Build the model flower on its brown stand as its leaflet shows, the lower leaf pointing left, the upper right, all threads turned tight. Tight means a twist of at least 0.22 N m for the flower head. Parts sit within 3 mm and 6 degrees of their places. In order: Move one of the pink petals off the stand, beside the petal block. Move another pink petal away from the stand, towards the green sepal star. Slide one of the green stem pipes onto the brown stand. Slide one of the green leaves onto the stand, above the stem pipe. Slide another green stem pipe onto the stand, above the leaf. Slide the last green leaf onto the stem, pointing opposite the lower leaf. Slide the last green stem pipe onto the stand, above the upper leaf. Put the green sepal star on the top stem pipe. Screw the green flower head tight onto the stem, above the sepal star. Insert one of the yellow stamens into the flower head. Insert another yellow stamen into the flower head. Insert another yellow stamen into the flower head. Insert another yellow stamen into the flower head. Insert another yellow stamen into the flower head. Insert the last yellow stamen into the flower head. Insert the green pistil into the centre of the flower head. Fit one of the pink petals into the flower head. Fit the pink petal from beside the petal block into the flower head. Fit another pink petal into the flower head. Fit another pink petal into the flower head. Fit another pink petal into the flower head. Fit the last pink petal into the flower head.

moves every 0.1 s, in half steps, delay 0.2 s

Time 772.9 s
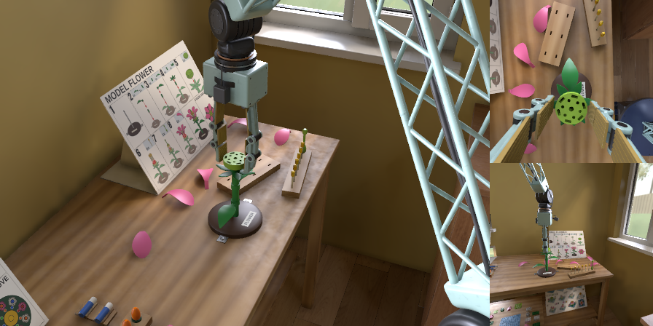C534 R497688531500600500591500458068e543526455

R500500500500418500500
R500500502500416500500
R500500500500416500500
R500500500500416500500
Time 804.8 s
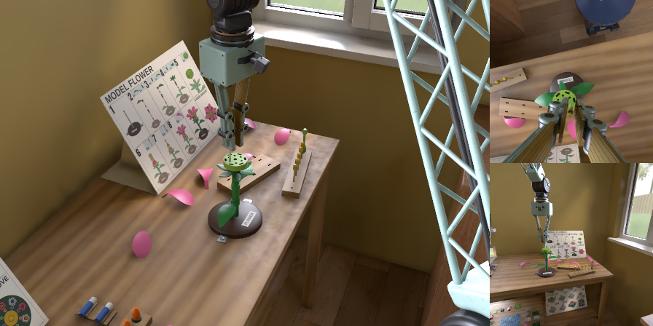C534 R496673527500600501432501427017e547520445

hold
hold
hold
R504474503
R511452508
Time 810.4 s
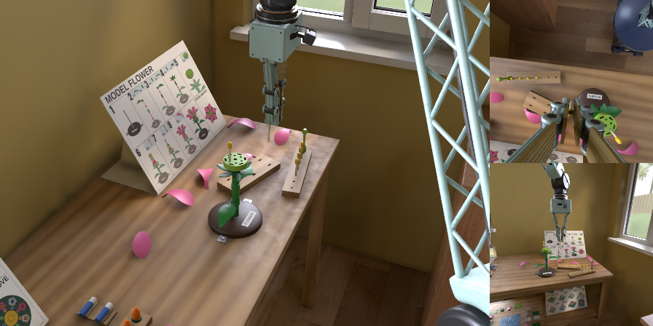C534 R515666543501600502472502404008e556519449

R442508444493456503500
R467534469495474503500
R488532489
R496514497
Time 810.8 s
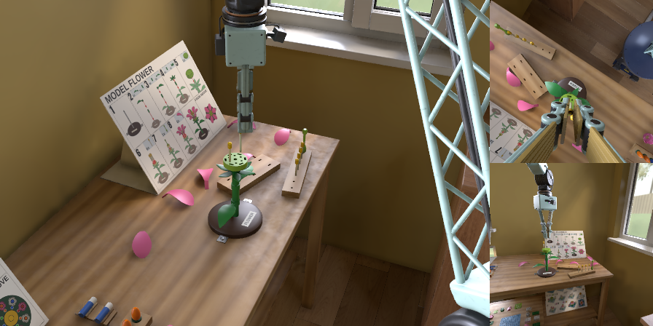C534 R501665529502600501509501400008e551518443

hold
hold
hold
R500502500
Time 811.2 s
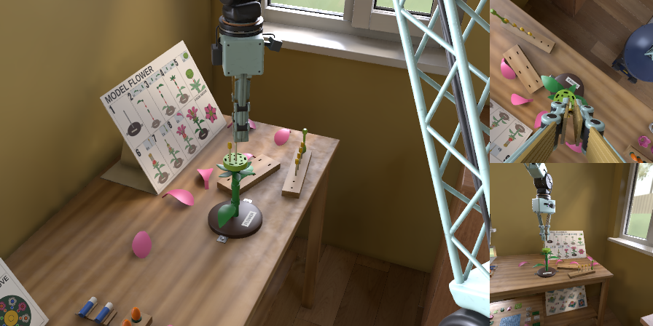C534 R500668528500600500512500401008e550518444

R500506500
R500510500
R500512500
R500512498
R500512500
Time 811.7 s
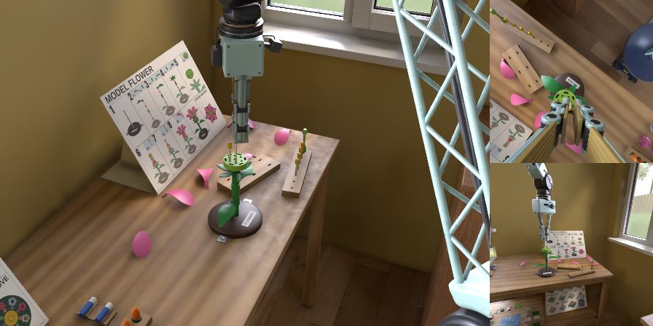C534 R500669528500600500512500401008e550519445

R500512500
R500512500
hold
hold
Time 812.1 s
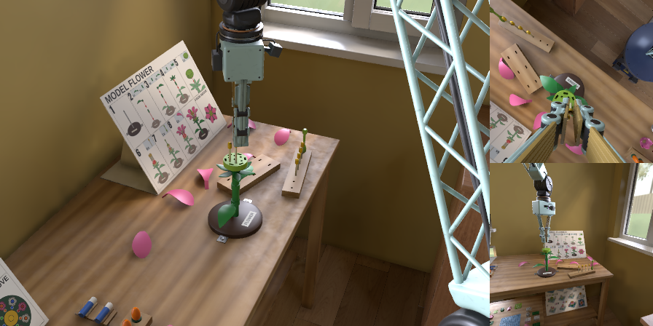C534 R500672528500600500512500401008e549519446

hold
hold
R500500500500500500510
R500500500500500500508
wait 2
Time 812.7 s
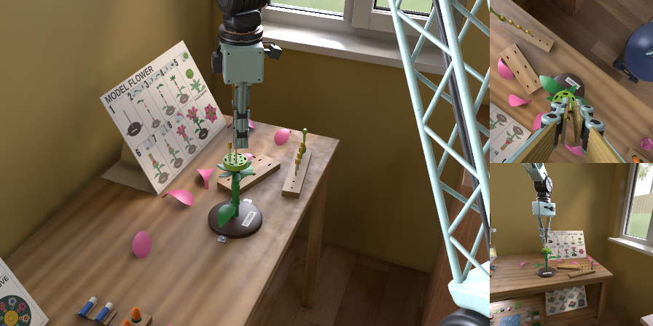C534 R500672528500600500512500401008e549519446

hold
hold
R502476502
R507452507500504500500
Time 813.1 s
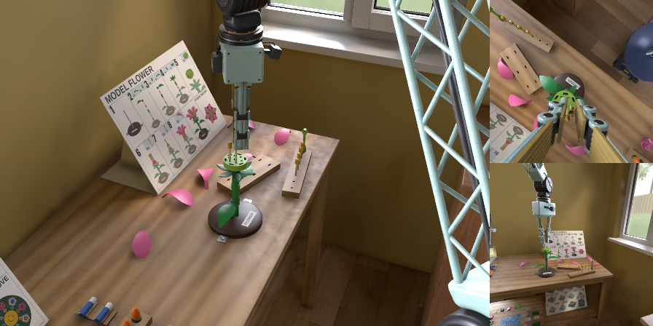C534 R500672528500600500512500401016e549519446

R527444528500520500500
R550460555500536500504
R569500575498548500500
R574534582500554500500
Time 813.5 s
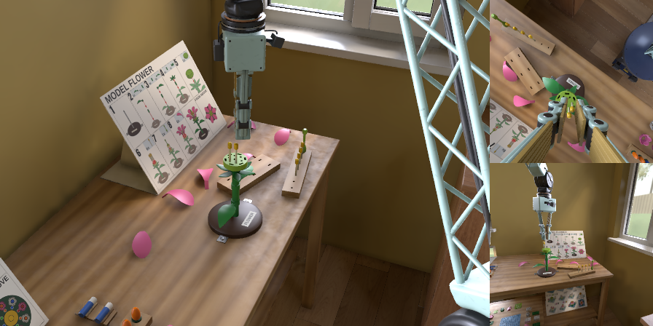C534 R503664531500600500503500400016e554518445

R575558586500556500500
R577558585502556498500
R577558583502556498500
R575560582502554498500
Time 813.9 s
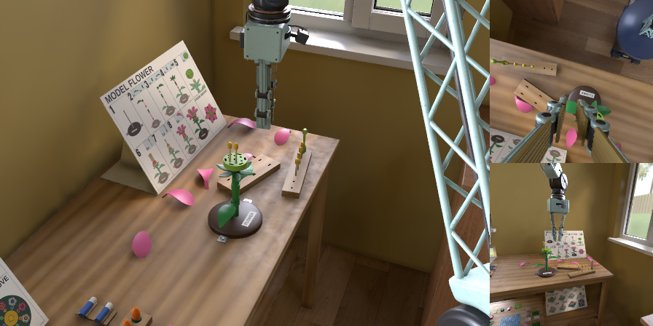C534 R518670548499600498466498406020e558524459

R569564575505550497500
R560572567505544497500
R549578552505536497500
R539584542504526499500
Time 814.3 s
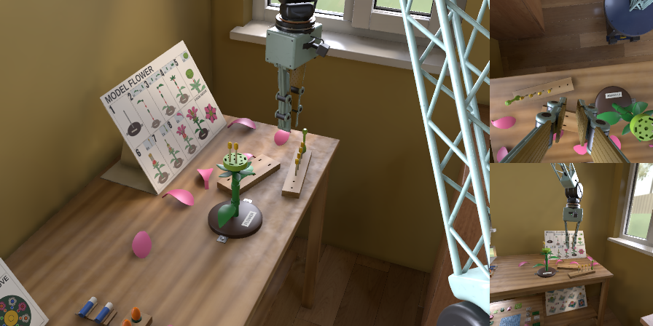C534 R533683564499600498434498425020e562533474

R525584527504518499500
R515580517504512499500
R509572508
R504558503504502499500
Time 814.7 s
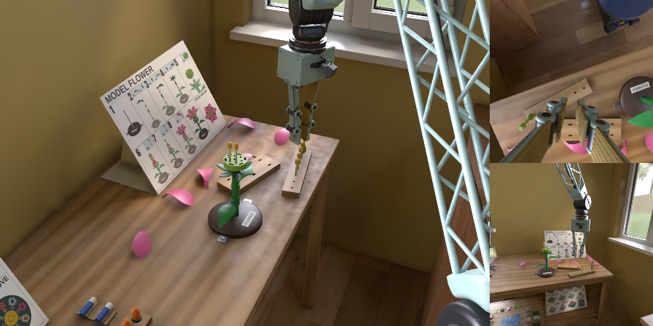C534 R540699572499600498421498438020e563542485

R502534500
R500514500
hold
hold
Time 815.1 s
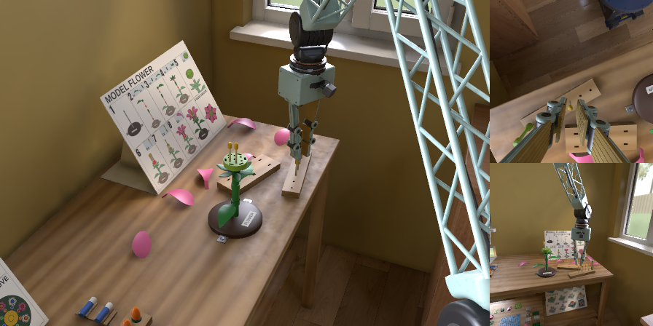C534 R540710572500600499420499440020e562546488

R500518500
R500534500
R500534500
R500516500
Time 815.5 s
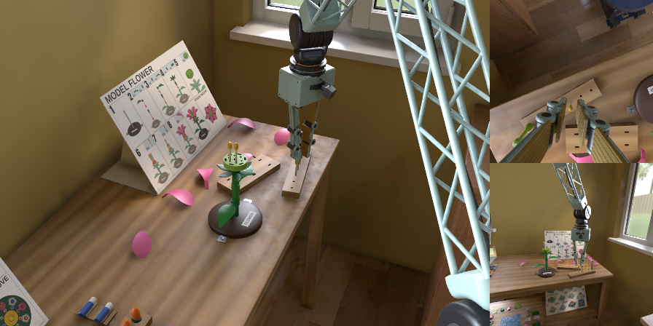C534 R540712572500600500420500440020e562547490

R500504500
hold
hold
R500500500500500500480
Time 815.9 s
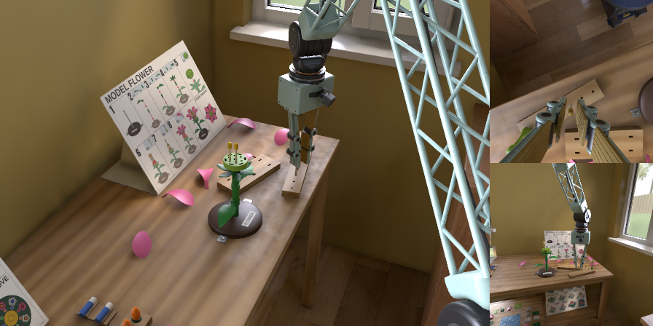C534 R540715572500600500420500440020e562548491

hold
hold
hold
hold
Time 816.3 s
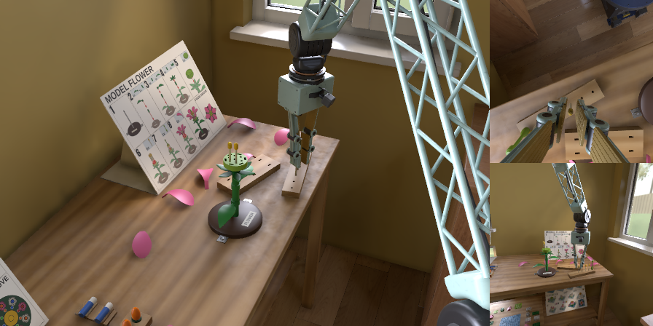C534 R540715572500600500420500440009e562548491

hold
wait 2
R500486500
R500468500
R500446500
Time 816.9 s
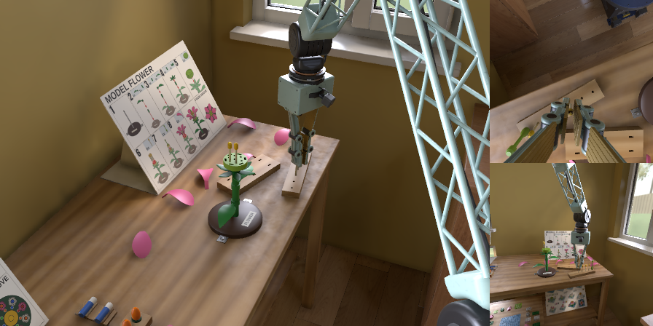C534 R540715572500600500420500440008e562548490

R497436495500494500500
R480432478498468500500
R459436459498440498500
R447440449498422498500
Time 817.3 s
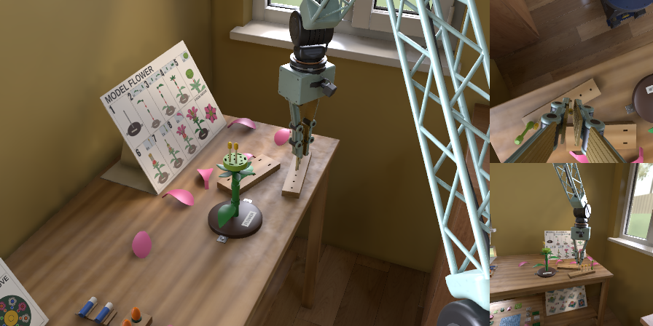C534 R540706572499600501421500438008e563543486

R444438444498418498500
R446438442498418500500
R446436442496418501500
R446438444496418501500
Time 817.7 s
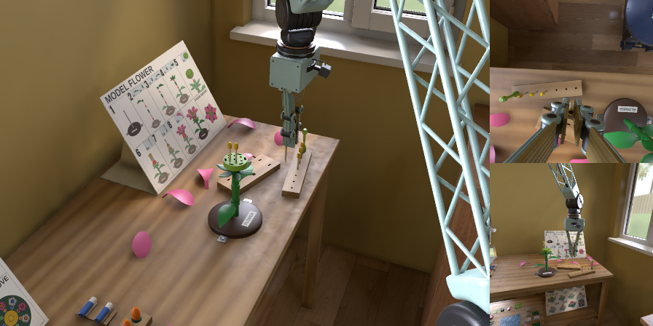C534 R529691561501600502467502406008e558532471

R447438447496418501500
R446438444496418499500
R446438444496418499500
R446438444496418499500
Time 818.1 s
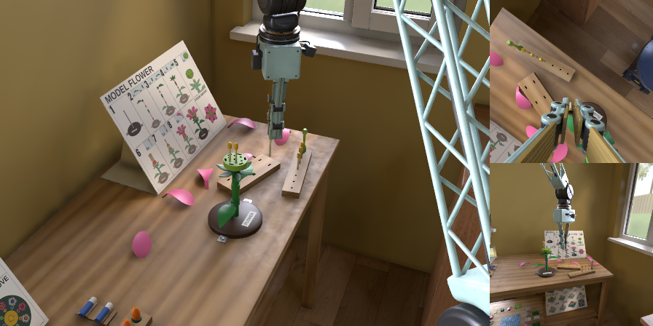C534 R519678550500600502525502403008e555524458

R448440445496418501500
R448450445496420501500
R453470450496426501500
R466506467496448499500
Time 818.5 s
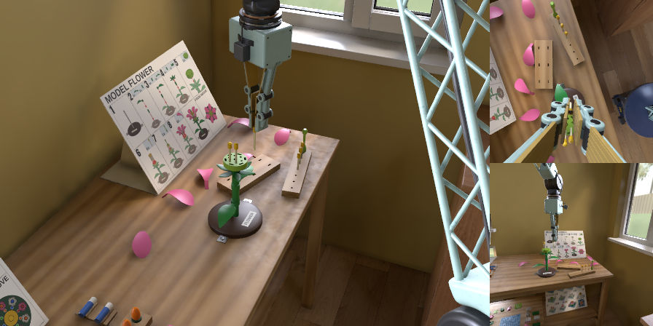C534 R508666538500600501575501433008e554519447

R483536484496474501500
R493536495498490502500
R498516498
hold
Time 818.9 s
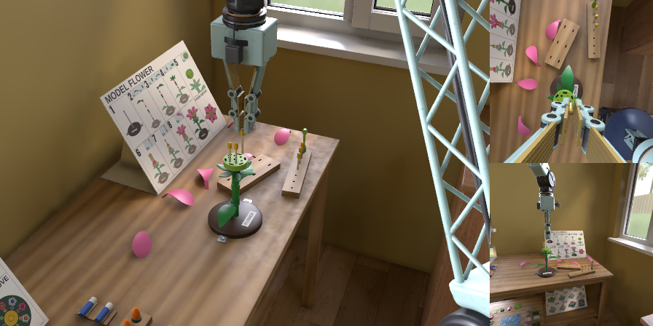C534 R502668532501600500592499460008e551519447

hold
hold
hold
R500504502
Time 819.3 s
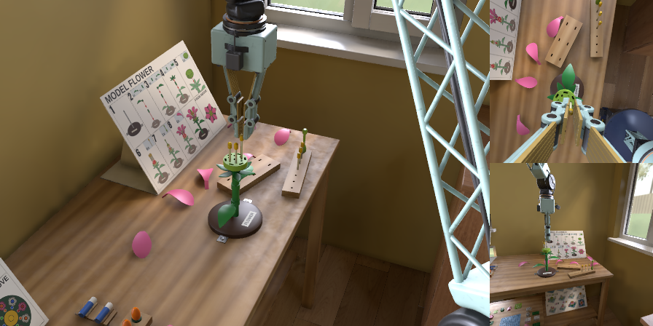C534 R502668532500600500592500461008e551519446

R500508502
R500512500
R500512500
R500512500
R500512500
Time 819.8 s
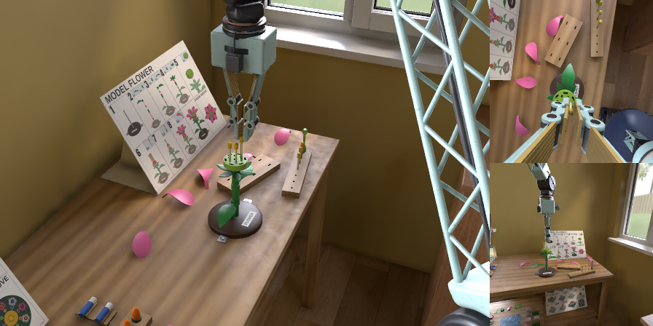C534 R502670532500600500592500461008e550520447

R500510500
R500506500
hold
hold
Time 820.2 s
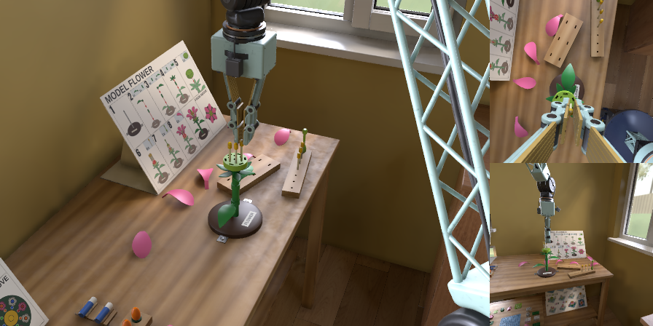C534 R502673532500600500592500461008e550521448

hold
R498500500500500500510
R498500500500500500508
hold
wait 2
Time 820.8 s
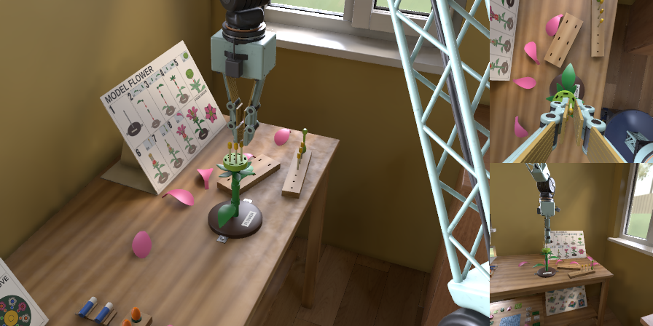C534 R501673532500600500592500461016e550521448

hold
hold
R502474502
R508452510500494500500
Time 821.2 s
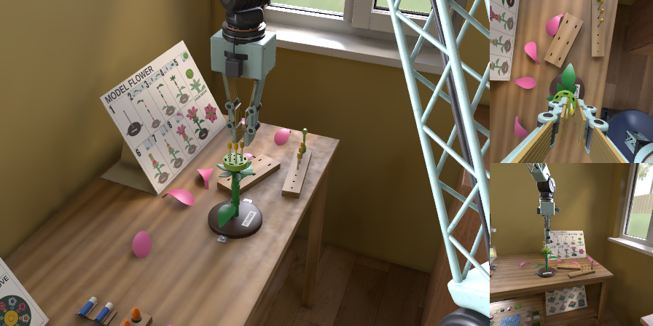C534 R501673532500600500592500461016e550520448

R532456535500476500500
R556486566498458500504
R576516588498446500500
R581532594500442500500
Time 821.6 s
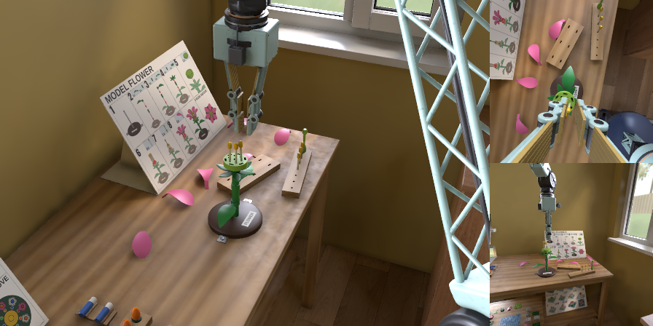C534 R505665537500600501596500471016e553520449

R581540594500440500500
R581542596502440498500
R580546591502444498500
R575552584504448499500
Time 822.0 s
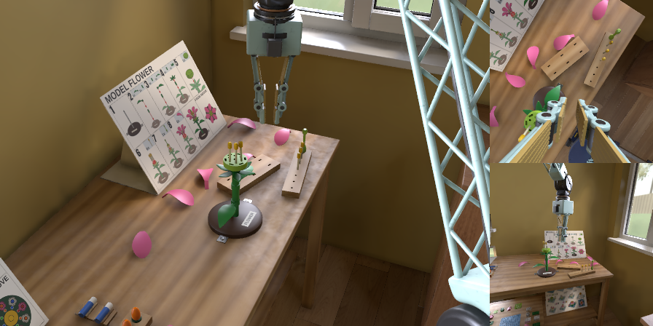C534 R521671556499600498599501512020e559527464

R565564574504454499500
R555572562504460499500
R543582549505468497500
R531586537504476499500
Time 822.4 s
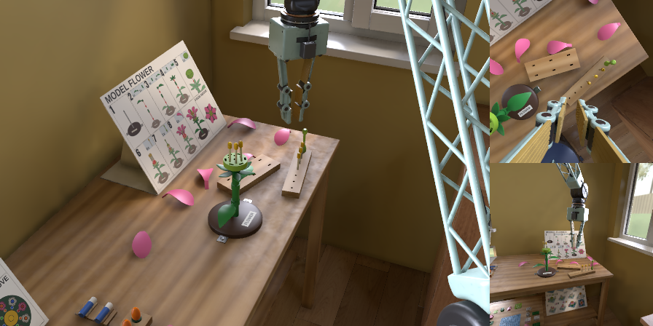C534 R536682572499600498589502546020e564537479

R520586524504486499500
R515582515504492499500
R507574507504494499500
R504562503
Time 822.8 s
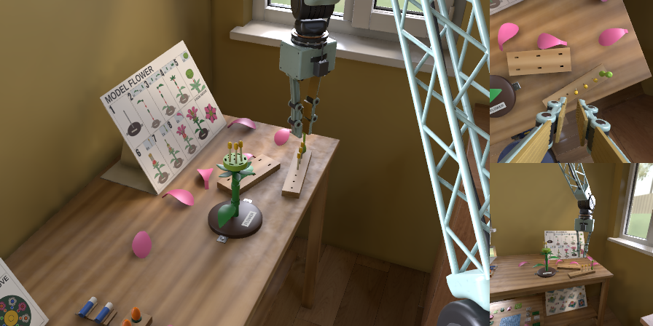C534 R542699579499600498581502559020e564546489

R500536500
R500514498
hold
hold
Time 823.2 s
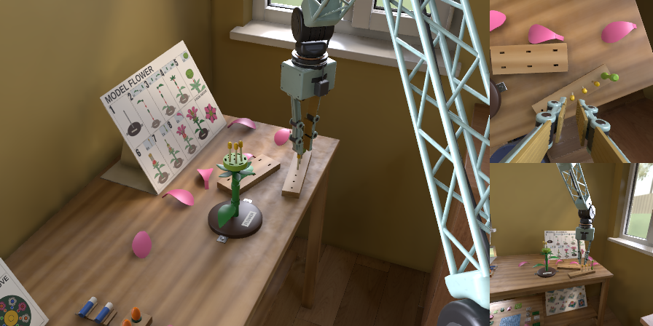C534 R542710580500600499580501561020e563549492

R498518500
R498534500
R500536500
R500518500
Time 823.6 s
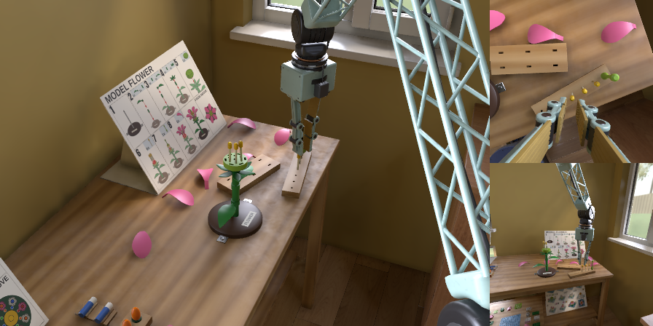C534 R542711579500600500580500561020e563551493

hold
hold
R500500500
R500500500500500500480
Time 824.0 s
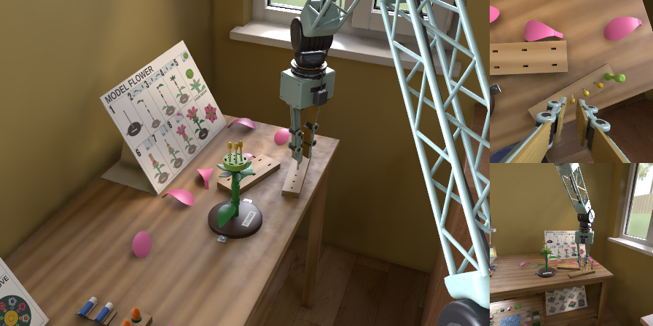C534 R542715579500600500580500561020e563552494

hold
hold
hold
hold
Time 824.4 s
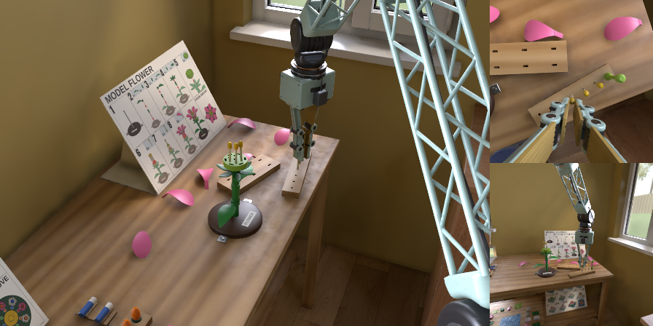C534 R542715579500600500580500561008e563552494

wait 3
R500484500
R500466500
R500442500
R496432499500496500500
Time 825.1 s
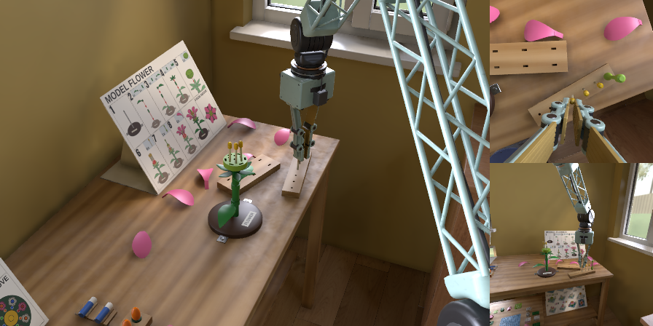C534 R542713579500600500580500561008e563550493

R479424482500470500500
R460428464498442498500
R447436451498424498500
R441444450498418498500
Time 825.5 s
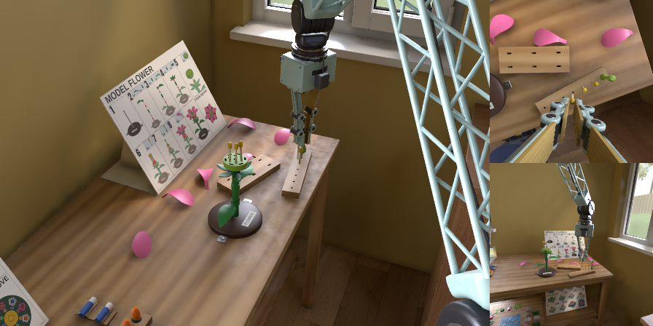C534 R540699577499600501570500571009e563542484

R439450447496416499500
R439448445496414499500
R441450446496414499500
R441448446496416499500
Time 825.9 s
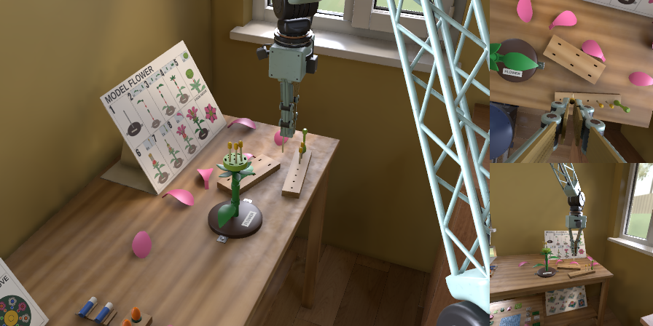C534 R527688567501600501520499598008e557534473

R441450448496416499500
R439450447496416501500
R439450447496416501500
R441450448496416501500
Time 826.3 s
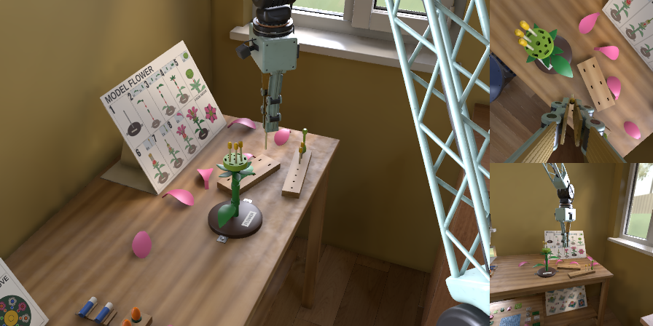C534 R515677555502600501459500591008e553528462

R439448447496414499500
R439452447496416499500
R441462448496418499500
R448478453496426501500
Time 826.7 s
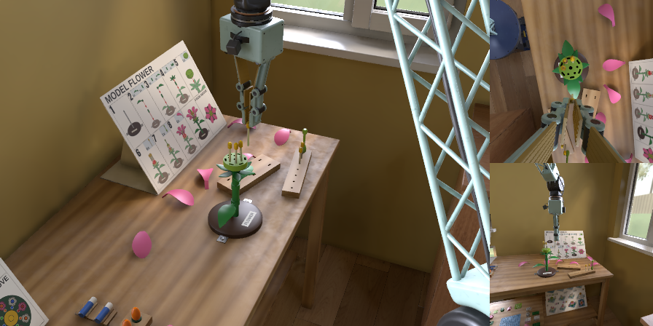C534 R503666545502600501414501551008e549523452

R462514466496448501500
R479540484496472501500
R493538495498488502500
R500516500
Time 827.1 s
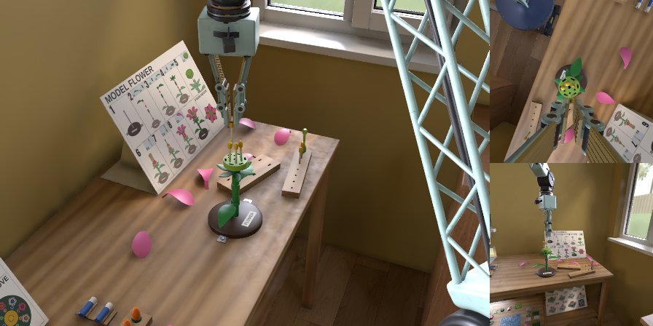C534 R494665536503600501400502508008e545522449

hold
hold
hold
R498502500
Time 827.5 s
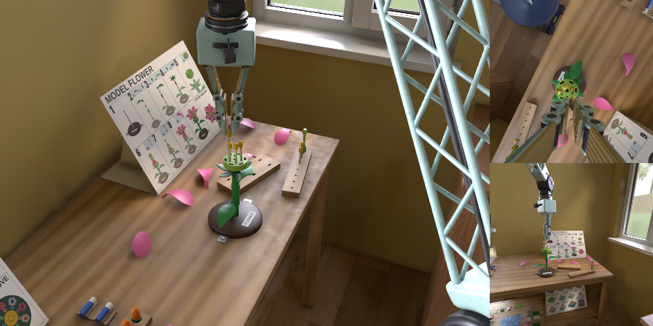C534 R493668536502600500400502505008e545523450

R498506498
R498508498
R500510500
R500512500
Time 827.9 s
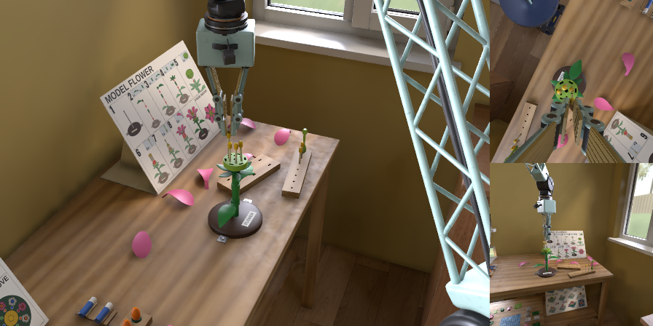C534 R493669536502600500400502505008e545523450

R500514500
R500512500
R500510500
R500506500
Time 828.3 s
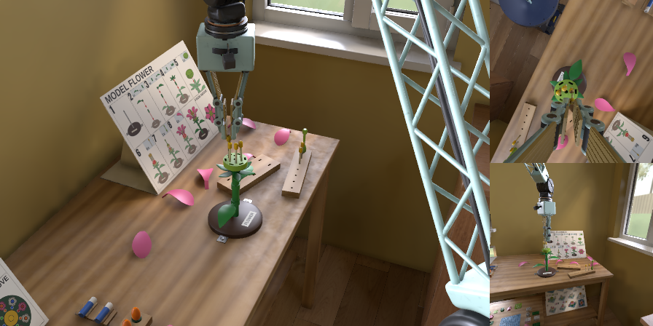C534 R493672536502600500400502505008e544524451

hold
hold
R500500500500500500510
R500500500500500500508
hold
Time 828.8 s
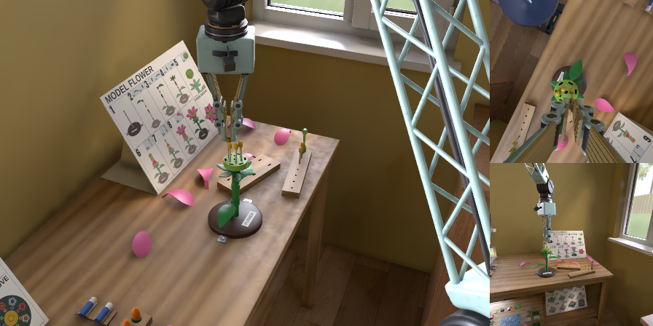C534 R493672536502600500400502505008e544524451

hold
hold
hold
hold
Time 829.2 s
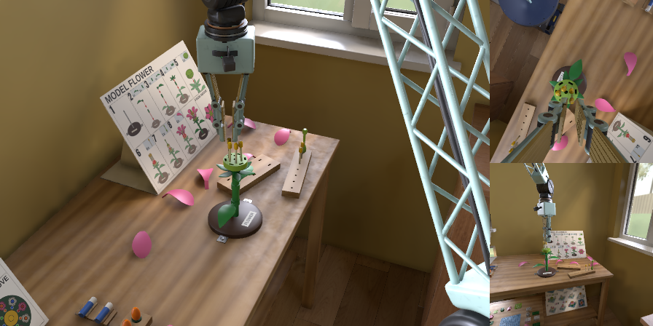C534 R493672536502600500400502505016e544524451

R502476502500502500500
R509452508500506500500
R532450535500520502500
R557472564500536502504
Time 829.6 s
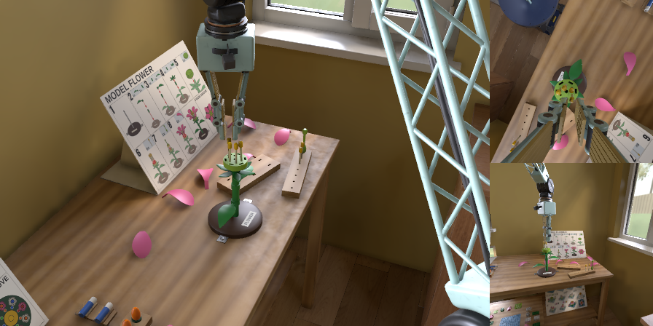C534 R494668536502600501400502507016e546523450

R575502586500548502500
R582516592500552500500
R585524596500554500500
R587528597502554498500
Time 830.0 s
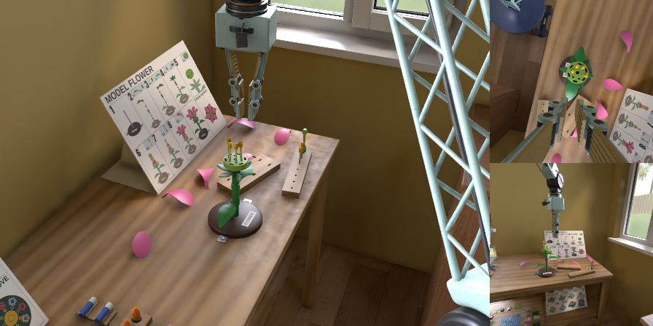C534 R507665551500600500407501536020e552525458

R584530592502552498500
R578536589504550499500
R572548581504546499500
R565558572504542499500
